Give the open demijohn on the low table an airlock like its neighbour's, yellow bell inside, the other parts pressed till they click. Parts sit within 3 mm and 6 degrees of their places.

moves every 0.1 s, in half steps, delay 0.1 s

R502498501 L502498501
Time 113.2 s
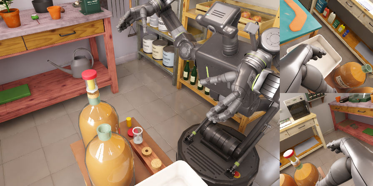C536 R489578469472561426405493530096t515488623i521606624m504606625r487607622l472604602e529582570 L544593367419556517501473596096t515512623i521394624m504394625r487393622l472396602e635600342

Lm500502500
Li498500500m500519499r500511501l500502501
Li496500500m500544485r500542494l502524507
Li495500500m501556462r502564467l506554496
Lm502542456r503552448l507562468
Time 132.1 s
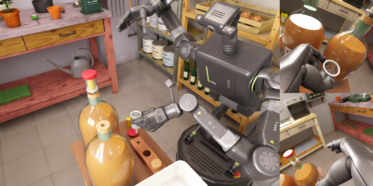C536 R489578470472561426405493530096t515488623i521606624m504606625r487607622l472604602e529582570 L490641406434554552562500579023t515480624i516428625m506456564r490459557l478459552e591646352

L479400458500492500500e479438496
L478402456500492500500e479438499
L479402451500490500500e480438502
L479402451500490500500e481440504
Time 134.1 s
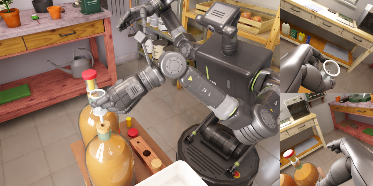C536 R489578469472561426405493530096t515488623i521606624m504606625r487607622l472604602e529582570 L468592366425555537544499590023t515480624i516428625m506455563r490457556l478458551e579612358

L503512499
L503514499
L503516499
L502516501
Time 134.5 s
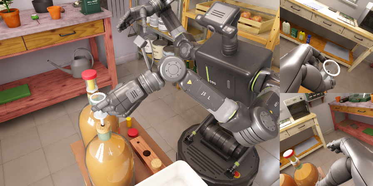C536 R489578469472561426405493530096t515488623i521606624m504606625r487607622l472604602e529582570 L468595366425555537544499590023t516480624i516428625m506455563r490457556l478458551e579614357

L503516502
L504516500
L503516499
L503516499
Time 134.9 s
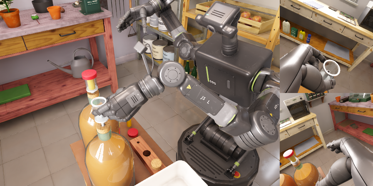C536 R489578469472561426405493530096t515488623i521606624m504606625r487607622l472604602e529582570 L468599366425555537544499590023t516480624i516428625m506455563r490457556l478458551e580617357

L503514499e505506496
L503508499
hold
hold
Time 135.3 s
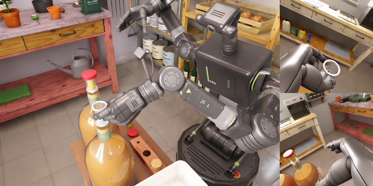C536 R489578469472561426405493530096t515488623i521606624m504606625r487607622l472604602e529582570 L468601366425555537544499590023t516480624i516428625m506455563r490457556l478458551e581618356

hold
Lt501487498i501513498
Lt499500500i500501500
Lt500501500i500499500
Lt500502500i500499500
Lt500502500i500498500
Lt500502500i500498500
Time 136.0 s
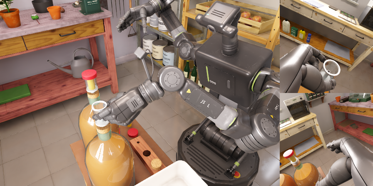C536 R489578469472561426405493530096t515488623i521606624m504606625r487607622l472604602e529582570 L468602366425555537544499590027t516482624i516426626m506455563r490457556l478458551e581618356

Lt500506500i500493500m500501504r500500503l501502502
Lm500502507r500501504l500501502
Lt499504500i499496500m500502508r501503505l500501504
Lt499501500m500500506r500502506l500501503
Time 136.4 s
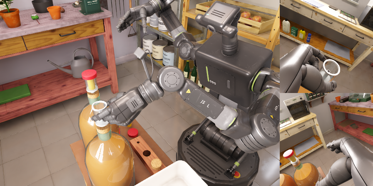C536 R489578469472561426405493530096t515488623i521606624m504606625r487607622l472604602e529582570 L468602366425555537544499590034t516487625i516419626m506457568r490458559l478459553e581618356

L504488500m500499504r500500504l501502504
L506474499m500499503r500499503l501502503
L500458504498500496500r500500502l501501504
L488448511493500489500l501500502
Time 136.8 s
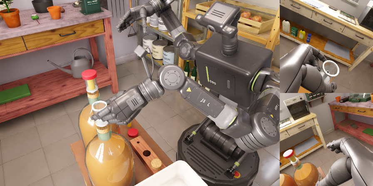C536 R489578469472561426405493530096t515488623i521606624m504606625r487607622l472604602e529582570 L468597366426556537544499590035t515488624i515419626m506456574r490459564l479461558e579615357

L474452524488500481500r500501501
L459472536485500474500r500500501l500500501
L454494540485500474500
L462506535488502478500e456452578
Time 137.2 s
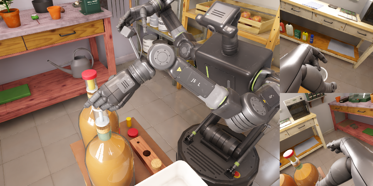C536 R489578470471561426405493531096t515488623i521606624m504606625r487607622l472604602e529582570 L461592372435569532544499590035t515488625i515419626m506456574r490460566l479461559e569601372

L476514520491500487500e474470550
L493516507496500495500e493492515
L502520501e501506494
L502522497
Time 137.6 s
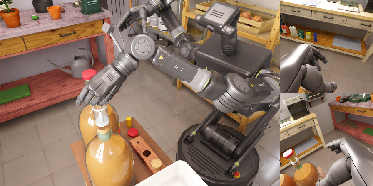C536 R489578469472561426405493530096t515488623i521606624m504606625r487607622l472604602e529582570 L457595375441576529545500589035t515488625i515419626m506456574r490460566l479461560e567598377

L500520500
L500524500
L498530499
L494538499
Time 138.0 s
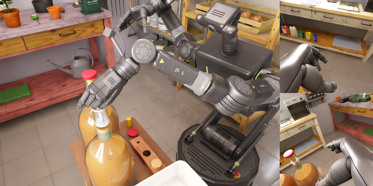C536 R489578470471560426405493530096t515488623i521606624m504606625r487607622l472604602e529582570 L457598375441576528545502589035t515488625i515419626m506456574r490460565l479461559e567599376

L492540497l499499501
hold
Lr500500502
Lr500500503l499500502
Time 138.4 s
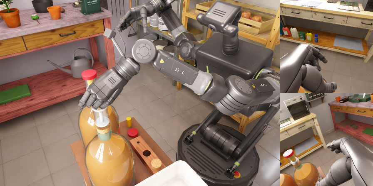C536 R489578470472560426405493530096t515488623i521606624m504606625r487607622l472604602e528582570 L458598375443578526545503589035t515488624i515419626m506456574r490460564l480461558e566599377

hold
Rm500499500 Lr499500504l499500503
Ri498500500m500485500r500492501l500499501
Ri496500500m500453485r500462496l502480507 Lr499500505
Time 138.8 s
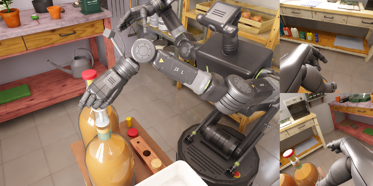C536 R489578470472560426405493530096t515488623i521606624m504603625r487605622l472604602e528582570 L458598376443578526545503589035t515488625i515419626m506456574r490460564l480461558e566599377

Ri495500500m501445465r502437471l505448498 Ll498500503
Rm502457453r502446450l507437471
Ri498500500m502481463r502472451l505457452 Ll498500504
Rr501495472l502486460 L490536496r499499506
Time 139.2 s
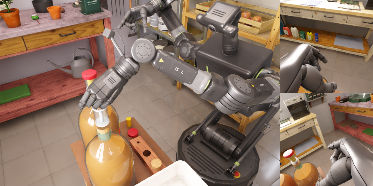C536 R489578470472560426405493530071t515488623i516604624m506544577r489540572l479537570e529582570 L458598376443578527545502589035t515488625i515419626m506456574r490460564l479461559e566599377

Rl500500482
Rr500501497
R496506495t500505501i499495501r500500498l501500498 L490530496t500505500i500494500r500499506
R493518493500496500500t500511501i499489501 L492518495t500511500i500488500
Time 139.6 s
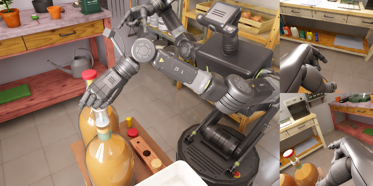C536 R489579470472560426405493530067t515490624i515602625m506543574r490540566l479539560e528582570 L458598376444578527545502589039t515490625i515416626m506456574r490460566l479461560e566599377

R487538490500492500500t500512501i500488501 L493504496t500516500i500484500
R484558488501490498500t500513500i500487500 L496490495t500518499i500484499
R481576486499488497500t500512500i500487500 L498470496t500515498i500487498e503482507
R478588486498486499500t500513500i500487500 L499448497e506460520
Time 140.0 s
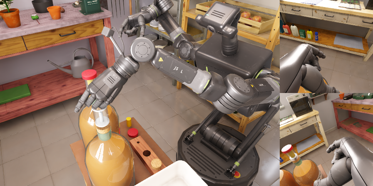C536 R485590467477561424403494524045t515505624i515587625m506543574r490540566l479539560e522592571 L457596375442577528544500590067t515509624i515398625m506456574r490460570l478461562e566597378

R480596487498484499500t500514500i500487500 L521438497501500506500r500500499l501500498e520448506
R483600489499484497500t500512500i500493500 L552444488r500500496
R486598489501484498500i500495500 L581460475502496504500l501500498
R487602487501484498500t500502500i500496500e447688457 L597490469504492505500r500500498
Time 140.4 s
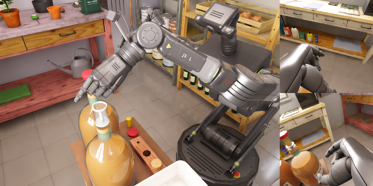C536 R481611465487560421401495512025t515519624i515576625m506543574r490540566l479539560e509619570 L466584373440575528543501590072t515512623i515395624m506456574r490459567l478461560e574589372

R484604488501484498500t500502500i500497500e474696451 L603506468503488507500r500500499e573530409
R485604490499484497500t500504499i500494499m500500499 L606510470503488507500
R487602494499486497500t500501500i500499500m500501500 L605508471503488507500
R490602496499486497500t500505499i500495499 L608506471502488508500
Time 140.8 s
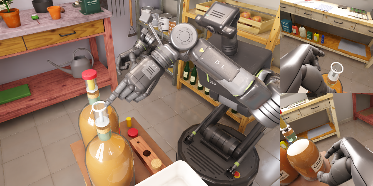C536 R478636463500560420400497498021t515522624i515571625m506543574r490540566l479539560e509657561 L490586366433570523534502594072t515512623i515395624m506456574r490459567l478461560e591595355

R492604495501484498500t500499501i500502501m500500501 L606506470504486509500e584522449
R491602492501484498500 L605508469505486508500e583518458
R492602490501484498500 L603508470503488507500e583518465
R493606489499484497500t500499500 L605508469503488507500
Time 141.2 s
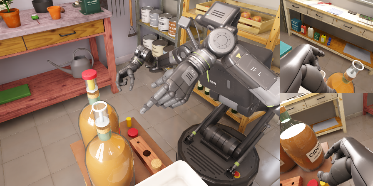C536 R476658461510560421401499486022t515521625i515573626m506543575r490540566l479539560e524675560 L511587359426565517524502597072t515512623i515395624m506456574r490459567l478461560e609599345

R496598488498486499500 L606504470503486507500
R500586486500488500500 L605504471503486507500
R501568484501490498500 L600506473503488507500
R501548487501492498500 L590506474503488507500
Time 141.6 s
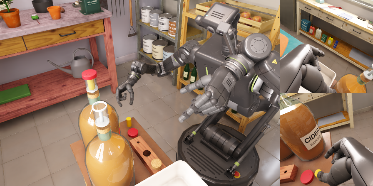C536 R476675458518560422403500477022t515521625i515573626m506543575r490540566l479539560e533681559 L533588353421561511514501599072t515512623i515395624m506456574r490459567l478461560e628604340

R501528491 L572506479501490506500e570516497
R502510497500498500500 L551504487501494503500
L530500493
hold
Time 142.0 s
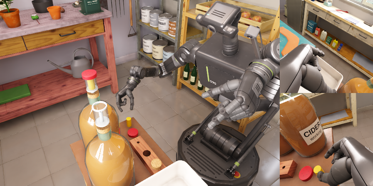C536 R476678457519560422403500476022t515521625i515573626m506543575r490540566l479539560e534681559 L542589350420559508510501599072t515512623i515395624m506456574r490459567l478461560e639607340

L501500498500500500500
hold
hold
hold
hold
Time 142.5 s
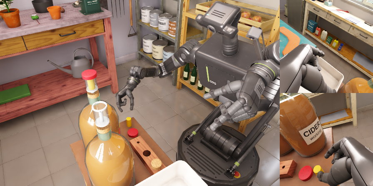C536 R476678457519560422403500476022t515521625i515573626m506543575r490540566l479539560e534681559 L542589350420559508510500599072t515512623i515395624m506456574r490459567l478461560e639607340

R502496501 L502498501
hold
hold
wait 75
R503508495
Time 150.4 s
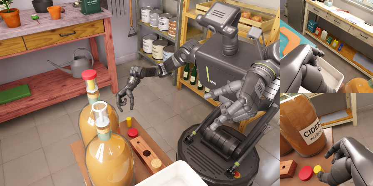C536 R476677457519560422403500476022t515521625i515573626m506543575r490540566l479539560e534681559 L542589350420559508510500599072t515512623i515395624m506456574r490459567l478461560e639607340

R507518485
R510528476
R512532470
R511528471
